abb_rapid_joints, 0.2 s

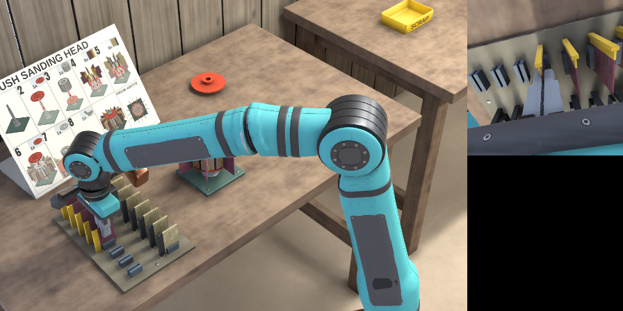R joints -42 9 100 0 72 127, 560 447 862, 0 -1 -100, 100 9 0, 1. Camera -522 830 2025, 62 -43 -65, -59 -81 -3
MoveAbsJ [-41.9,8.7,99.9,-0.4,71.5,127.0], vmax, fine, tool0;
g_MoveTo 1.1;

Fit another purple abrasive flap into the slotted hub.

MoveAbsJ [-42.0,8.3,98.9,-0.5,72.9,127.1], vmax, fine, tool0;
g_MoveTo 0.1;
